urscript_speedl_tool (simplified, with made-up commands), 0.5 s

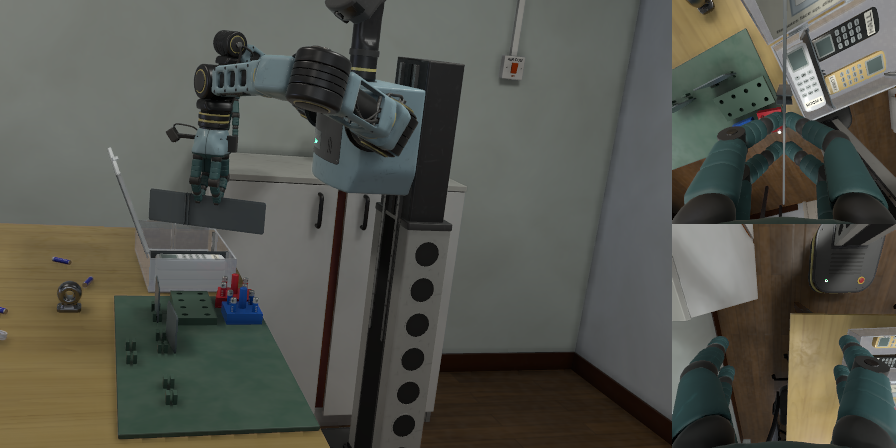R -271 254 2065, 0 100 0, 29 0 -96, 112, tips 19 -66 131, 19 66 131, -19 66 131, -19 -66 131. L -217 319 1501, 0 100 -2, 14 2 99, 0, tips 19 7 131, 19 -6 131, -19 -6 130, -19 7 130. Base. Camera 525, 2 23 97, 99 -10 0

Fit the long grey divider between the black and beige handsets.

right: speedl(in_tool([0.000, -0.001, 0.000, 0.00, 0.00, 0.00]), a=5)
right: rq_move(0)
right: set_thumb([0.000, 0.000, 0.000])
right: set_index([0.000, 0.000, 0.000])
right: set_middle([0.000, 0.000, 0.000])
right: set_ring([0.000, 0.000, 0.000])
left: speedl(in_tool([0.149, 0.166, 0.003, 0.00, -0.01, 1.27]), a=5)
left: rq_move(255)
left: set_thumb([0.000, 0.000, 0.000])
left: set_index([0.000, 0.000, 0.000])
left: set_middle([0.000, 0.000, 0.000])
left: set_ring([0.000, 0.000, 0.000])
set_base([0.000, 0.000, 0.000])
